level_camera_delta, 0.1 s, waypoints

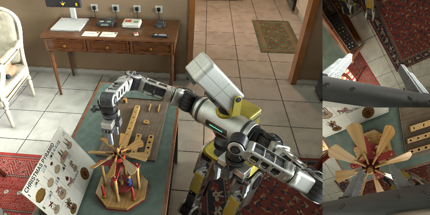R -230 965 1068, 1 100 0, 22 0 98, 59. L 242 946 778, 0 100 0, 69 0 -72, 110. Base. Camera 2097, -1 60 80, 100 2 0

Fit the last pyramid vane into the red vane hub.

R432525541500512500500 L499500500 B500500500
